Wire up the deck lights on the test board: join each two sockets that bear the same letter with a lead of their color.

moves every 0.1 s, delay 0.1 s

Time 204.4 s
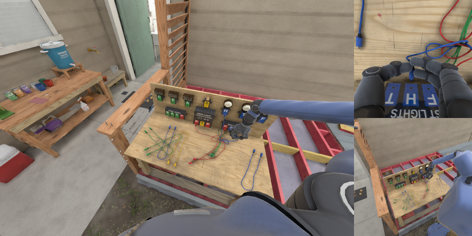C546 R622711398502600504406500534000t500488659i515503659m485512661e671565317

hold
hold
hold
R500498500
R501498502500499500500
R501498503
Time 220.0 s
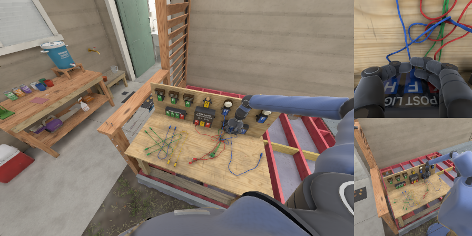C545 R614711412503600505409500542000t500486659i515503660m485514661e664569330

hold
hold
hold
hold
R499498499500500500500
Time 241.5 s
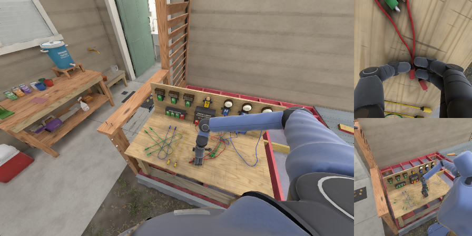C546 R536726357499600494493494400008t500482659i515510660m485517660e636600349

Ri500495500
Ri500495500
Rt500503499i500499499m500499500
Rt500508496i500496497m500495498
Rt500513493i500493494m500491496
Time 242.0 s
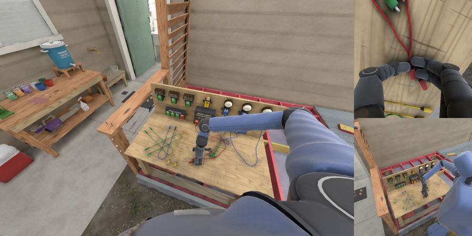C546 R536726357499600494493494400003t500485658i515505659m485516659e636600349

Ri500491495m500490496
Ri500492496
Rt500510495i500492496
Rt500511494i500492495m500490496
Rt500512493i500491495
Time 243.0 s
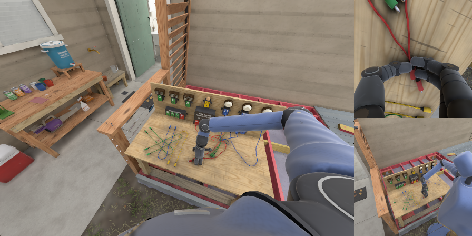C546 R536726357499600494493494400000t500487658i515504660m485514659e636600349

Ri500490494
Rt500513492
Rm500489495
hold
R499495499500501500500
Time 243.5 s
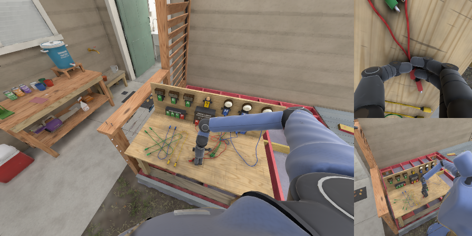C546 R536726357499600494493494400000t500487658i515504660m485514659e636600349

R499489500500502500500
R498479503500506500500e504488502
R496470506500511500500e504483504
R490465518501519500500
R483466530501526500500
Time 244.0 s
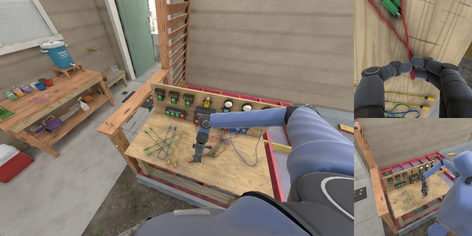C546 R534715362498600495476495403000t500487658i515504660m485514659e636595351

R476473539500531500500e483488518
R471481543500532500500e475484525
R468487546501532500500e471489525
R468490546501532499500e468485527
R469492546502533499500e466488525
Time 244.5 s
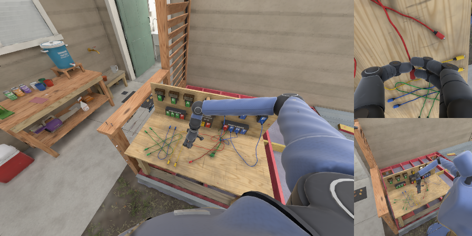C546 R519706385496600498426496433000t500487658i515504660m485514659e623588364

R469493546502533499500e466495521
R470496546502532500500e466504517
R472496548502532499500e464493520
R477498549501532499500e462490520
R480498553502533499500e464496516
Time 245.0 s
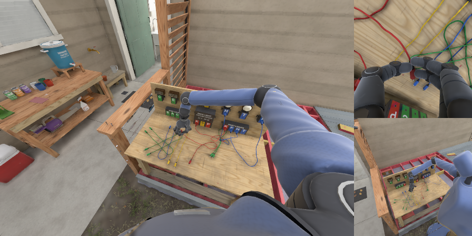C546 R505704411498600502401498487000t500487658i515504660m485514659e603584375

R487501553502533499500e468504511
R495503552502531499500
R502507545501525499500
R505512535501519499500
R505513522502512499500
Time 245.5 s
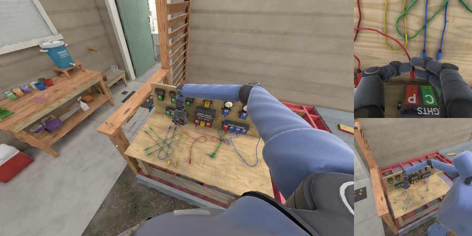C546 R503708437502600503407500537000t500487658i515504660m485514659e588587379

R504511511502506500500
R502506503
R501501500
hold
R499499499
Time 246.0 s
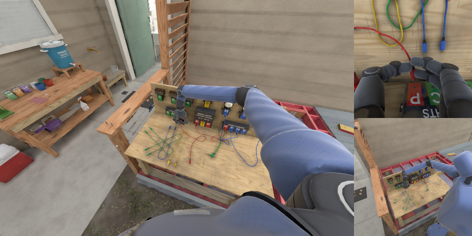C546 R504711440502600505409500542000t500487658i515504660m485514659e587589379

hold
hold
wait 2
R500498500
R499498503
R499498504
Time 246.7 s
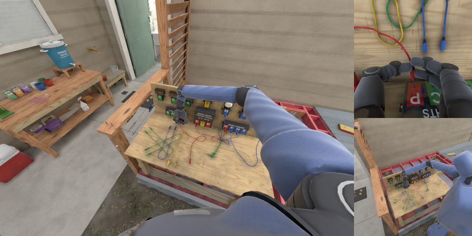C546 R504712441502600505409500542000t500487658i515504660m485514659e586589379

R499498504
R500498504
R500498504
R500498503500500499500
R500498503
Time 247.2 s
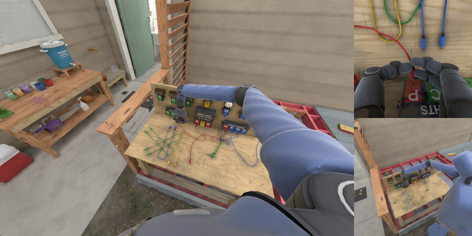C546 R504712444502600504409500542000t500487658i515504660m485514659e585588380

R501498504
R502498504
R501498503
R501498503
R501498503
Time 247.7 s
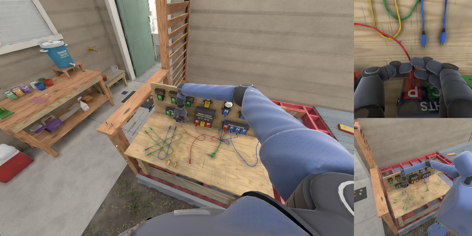C546 R505711446503600504409501542000t500487658i515504660m485514659e584588380

R501498503
R501498504
R501498505
R502498505
R502498506
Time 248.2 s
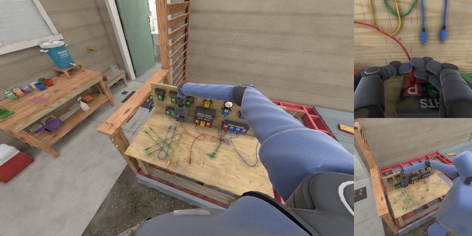C546 R506711448503600504409501542000t500487658i515503660m485514659e583588381

R502498508
R502498507
R502497506
hold
R499499499
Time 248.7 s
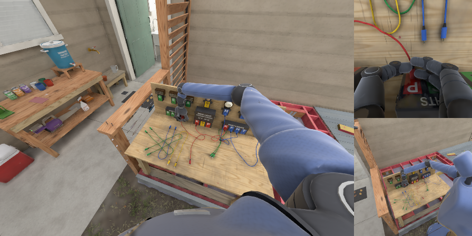C545 R506711450503600504409501542000t500486658i515503660m485514659e583588381

R500498499
hold
R500498500
hold
hold
R499498499
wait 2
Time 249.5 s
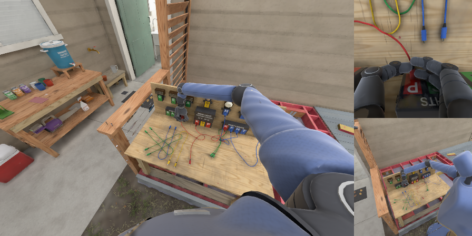C546 R506711449503600504409500542000t500487658i515503660m485514659e583588380

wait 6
Rt500511493i500493495m500491496
R500498499t500502497i500504498m500499498
Rt500492500i500516500m500507500
R500497499t500489501i500518501m500509501
Rt500489501i500517501m500509501
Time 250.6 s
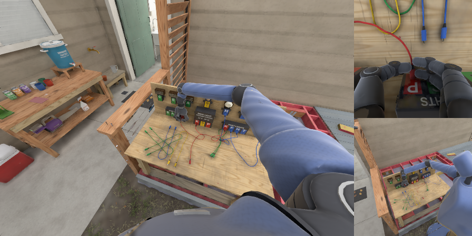C546 R506711449503600505409500542013t500481658i515515659m485518659e583588380

R499498498t500494501i500509501m500505501
Rt500498500i500503500
hold
Rt500501500
hold
R499498498
R499494496500499500500
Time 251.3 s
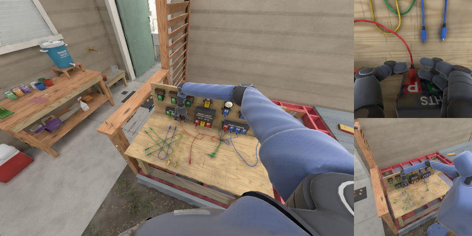C546 R506711448503600504409500542025t500476659i515523660m485523660e583588380

R498490492500497500500
R496488484500492500500
R495488476500486500500
R494488469500477500500
R493489463499468500500
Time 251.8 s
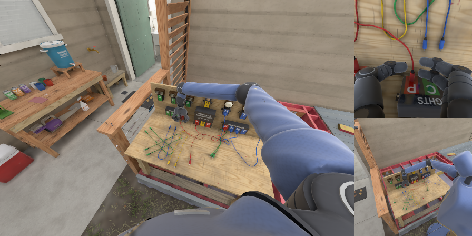C546 R504706439501600505402500521024t500476659i515523660m485523660e589585379

R494491461499464500500
R495493461499463500500e514490498
R497495461499463500500e513490498
R497496462499463500500e511492498
R499497463499464500500e512493497
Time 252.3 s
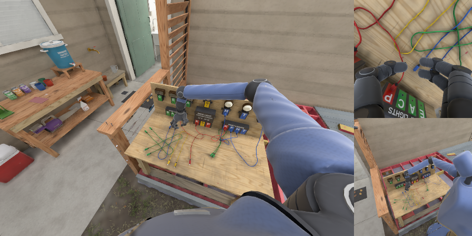C546 R502703419498600504411500455024t500476659i515523660m485523660e597580378

R501497462499464499500
R502497462499464499500
R503498461499463500500
R505498463500464500500
R508498463500464499500e511492497
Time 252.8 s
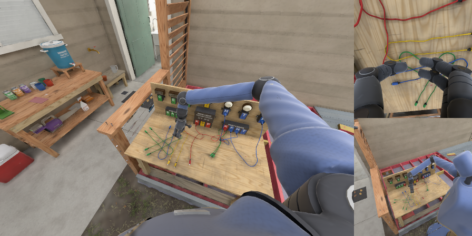C546 R503702399497600502459501409024t500476659i515523660m485523660e604576376

R509498464500464499500e511491497
R510498464499464499500e512494496
R512499464499464499500e513496495
R513500464500464499500e513495495
R515502465500464499500e514497494
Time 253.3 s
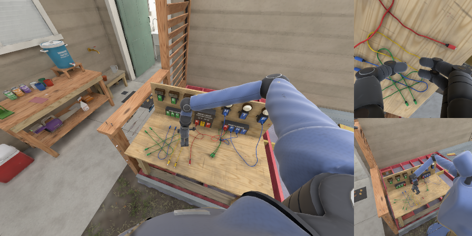C546 R510702381498600500525501403024t500476659i515523660m485523660e610572375

R515503466500464499500e514498494
R516505466500464499500e513499494
R516507467500463499500e512500494
R517512469500463499500e514503493
R517517471500465500500e513508491
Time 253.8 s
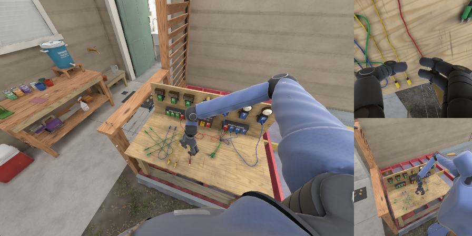C546 R520707362499600500585500447024t500476659i515523660m485523660e615572372

R512520478500472500500
R508520486500480500500
R504517493501488500500
R502512496500494500500
R500505498
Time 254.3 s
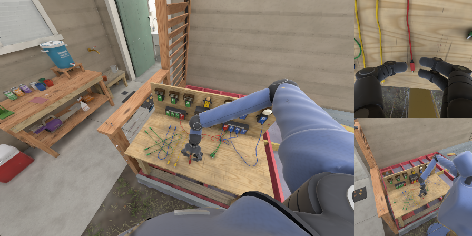C546 R523716357500600500596500472024t500476659i515523660m485523660e617577370

hold
R499499499
hold
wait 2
R498501499501499500500
R497504498501497500500
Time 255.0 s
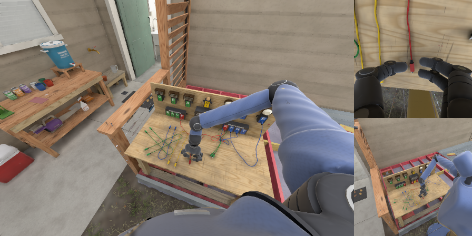C546 R523717357499600500596501472024t500476659i515523660m485523660e617578370

R497510497500493499500
R497514497500491499500
R497516497500492500500
R498516498501495500500
R499512499501498500500
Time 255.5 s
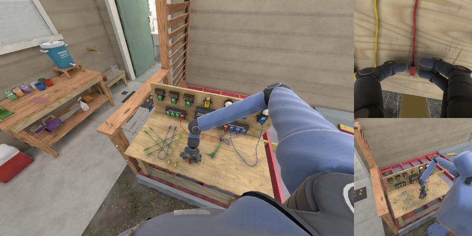C546 R522725356500600500599500484024t500476659i515523660m485523660e614583370

R500507498e498502500
R500502499e502498500
Re503499499
R499500499
hold
Rt500504500i500496500m500496500
Rt500505500i500495500m500495500
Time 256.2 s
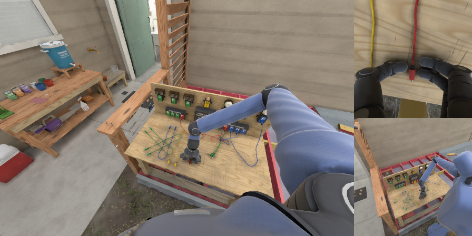C546 R522727356500600500599500485023t500477659i515522660m485523660e613583371

hold
Rt500503500i500495500m500495500
Rt500503500i500495500m500495500
hold
Rt500503500i500495500m500496500
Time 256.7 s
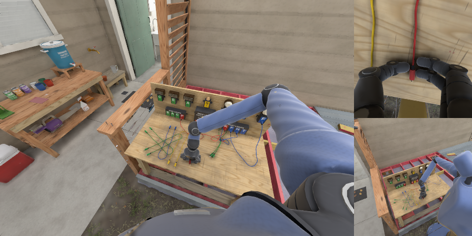C546 R522727356500600500599500485011t500482659i515516660m485516660e613583371

Rt500503500i500496500m500496500
Rt500501500i500496500m500499500
Rt500498500i500496500m500501500
Ri500495500
hold
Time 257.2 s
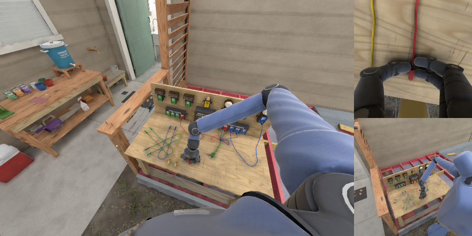C546 R522727356500600500599500485007t500483658i515510660m485514660e613583371

Ri500496500
Ri500496500
Ri500496500
Rt500505498i500498499m500497499
Rt500511495i500495496m500493497
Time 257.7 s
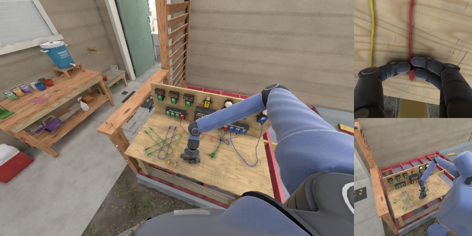C546 R522727356500600500599500484005t500482658i515505660m485514659e613583371

Rt500515492i500492494m500489495
Rt500513493
Rt500511494i500492495
Rt500508496i500494497m500492497
Rt500505498i500496498m500495498
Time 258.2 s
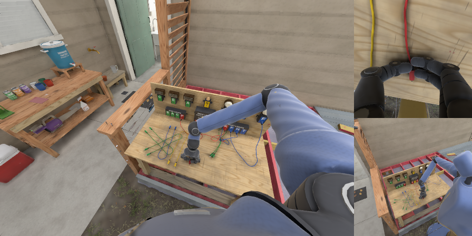C546 R522727356500600500599500484000t500486657i515504659m485513659e613583371

Ri500497499
R499498499
R499494499t500505498i500496498
R500490499500502500500
R501483501500507500500
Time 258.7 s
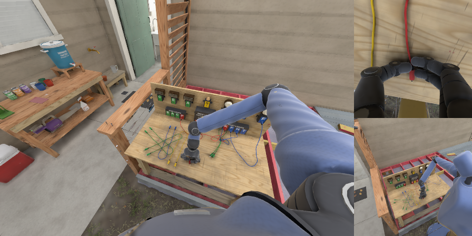C546 R522725356500600500599500484001t500486658i515505659m485514660e614582371

R502478503500514500500
R506476509500525500500
R510476514499534500500t500506497i500495498m500493498
R513480517499538500500t500507496i500494497m500492497e521489490
R514485519499538500500t500509495i500493496m500491496e519491490
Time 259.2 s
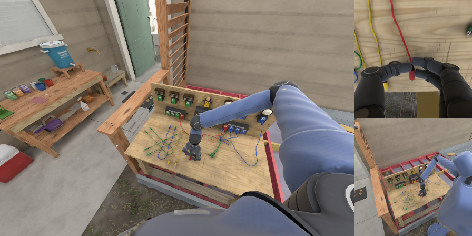C546 R526714362499600500579501439001t500486658i515504660m485513660e622577367

R514489520499537500500t500510494i500492495m500490495e519495489
R514491521499537500500t500511494i500491495m500489495e519496489
R515492522500537500500t500513493i500490494m500488494e519495489
R515492521500536500500
R515492521500537501500
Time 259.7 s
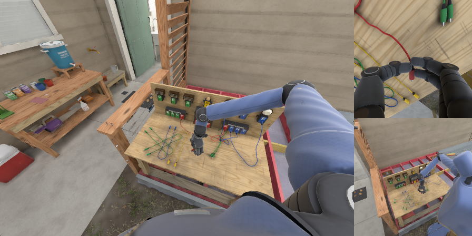C546 R533710373499600500529500404000t500486658i515504660m485513660e631574362

R515494521500537501500
R516494521500537500500
R516495521500537500500e512498491
R515495521501537500500e513497491
R515495521501536500500e511498492
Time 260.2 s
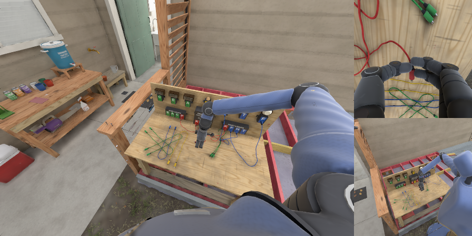C546 R543707386498600501455500411000t500486658i515504660m485513660e638573357

R515495521500536501500
R515495522500537501500
R516496521501537500500
R515496521501537500500
R515496521501537500500e503500497
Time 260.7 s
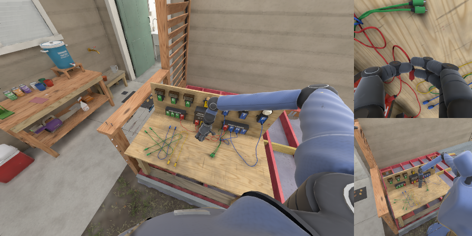C546 R551706397498600504412500453000t500487658i515504660m485513660e642574353

R515497522501537500500e501500499
R514500523501537500500e499504500
R515503523500537500500e498508500
R511508519500530500500e496507502
R506512514501521500500
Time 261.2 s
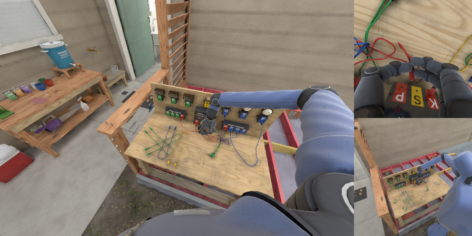C546 R559708410501600504403500524000t500487658i515504660m485513660e641576353

R502512509501512500500
R501508504501506500500
R501504500t500510495i500492496m500490496
R500500499t500506497i500495497m500493497
hold
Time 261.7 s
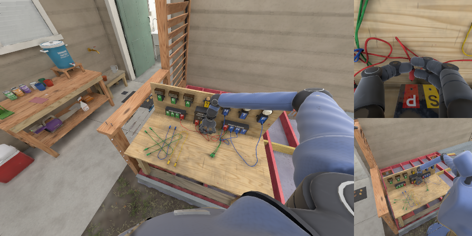C546 R561712413502600505407500536000t500486658i515504660m485513661e640578353

Ri500495497
hold
R499498501
R500497503
R500497503500501499500
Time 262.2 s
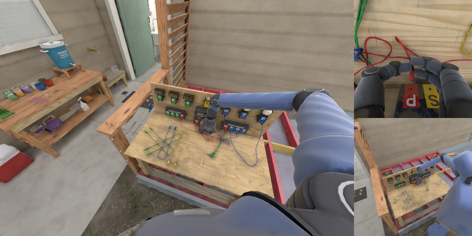C546 R561712414502600505406500535000t500486659i515504660m485513661e640578354

R501498503
R501498503
R501498503
R500497503
R501497503501501500500
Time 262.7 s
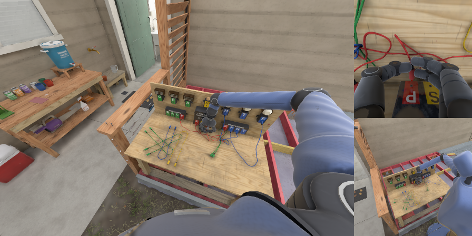C546 R561711416502600505407500536000t500486659i515504660m485513661e639578355

R501498504
R501499503
R500498503
R501498504
R501498504
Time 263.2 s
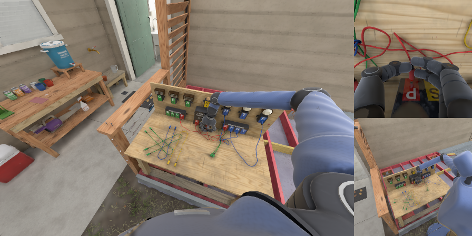C546 R562711419502600506407500537000t500486659i515504660m485513661e638578355

R501498503
R501498503
R501498504
R501498505t500508496i500494496m500492496
R501498506t500509495i500493496m500491496
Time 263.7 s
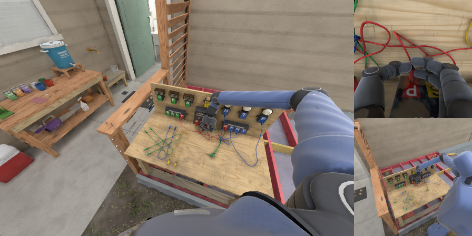C546 R563711421502600506407500537000t500486659i515504660m485513661e638578356

R501498506t500510494i500492495m500490495
R502497508t500512493i500491494m500489494
R502497509t500513493i500490494m500488494
R499499499t500513492i500489493
R498499496
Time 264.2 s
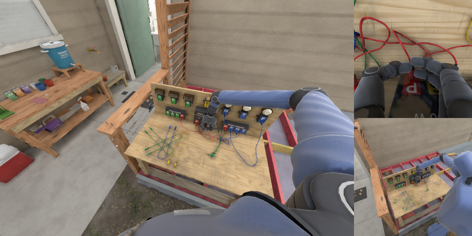C546 R564711422502600506407500537000t500486658i515504660m485513661e638578356

hold
Rt500513492
hold
hold
R499498499
hold
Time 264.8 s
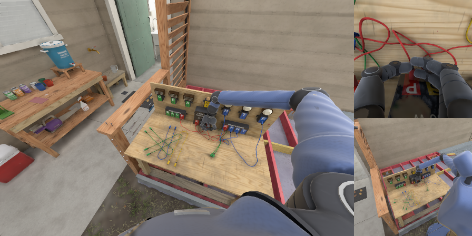C546 R563711421502600506407500537000t500486658i515504660m485513661e638578355

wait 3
R499498497t500512493i500492494m500489494
R499498496t500504496i500502497m500497496
Rt500494501i500514500m500506499
R499497496t500489502i500518500m500510500
Rt500488502i500517501m500510500
R499498498t500493500i500510501
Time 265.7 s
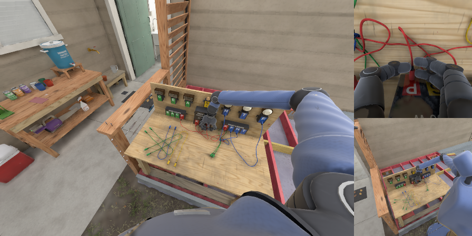C546 R563711421502600506407500537015t500480659i515517660m485519660e638578355

Rt500498499i500504500m500502500
hold
Ri500499500
hold
R499497498
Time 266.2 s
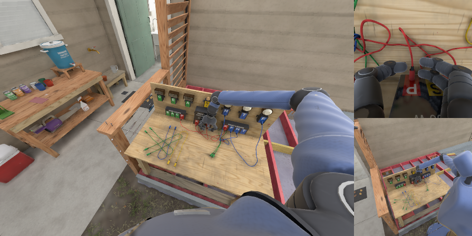C546 R563711421502600506407500537025t500476659i515523660m485523660e638578355

R498494495500499500500
R496490492500497500500
R493488484500492499500
R489487476500486499500
R484488468499476500500
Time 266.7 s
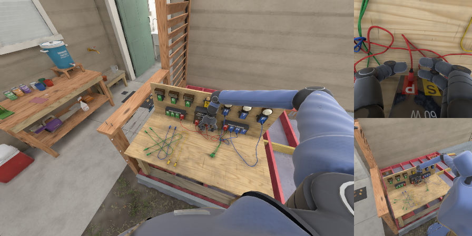C546 R560706413502600506402501522024t500476659i515522660m485523660e640576354

R481489464499467500500
R479491462499463499500e501495500
R478493462499463499500e498493503
R477496463499463499500
R476496464499463499500
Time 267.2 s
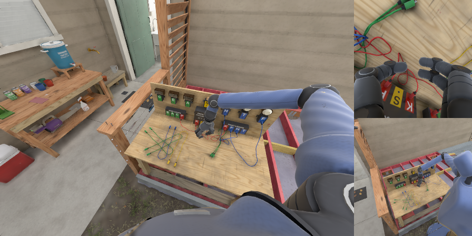C546 R550703395500600505408502461024t500476659i515522660m485523660e641573354

R475496465500463499500
R474497466500463499500
R473498466500463499500e486499511
R472497467499463499500e484501512
R470497469500463499500e481503513
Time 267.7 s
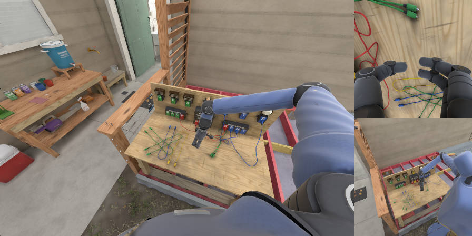C546 R536702378499600504454503411024t500476659i515522660m485523660e635573359

R469499470500464499500e480505514
R468499471500463499500e476504516
R467499472501463499500e474503517
R466500474501463499500
R465501475501464499500
